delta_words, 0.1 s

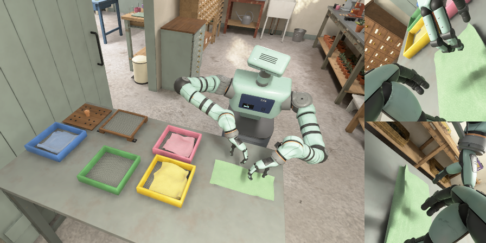R 304 777 690, -2 99 -13, 67 -8 -73, 52, tips 13 7 105, 18 71 105, 3 72 105. L 371 778 585, -6 99 -12, 98 8 16, 52, tips 13 -7 105, 18 -71 105, 3 -71 105. Base. Camera 858, 3 63 77, 100 -4 0

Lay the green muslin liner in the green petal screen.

R right 11 down 8 near 7 tipaway 2 ccw 8t500500500i500500500m500500500 L left 15 down 8 near 4 tipaway 2 cw 8 tipright 1 open 1t500500500i500500500m500500500 B500500500
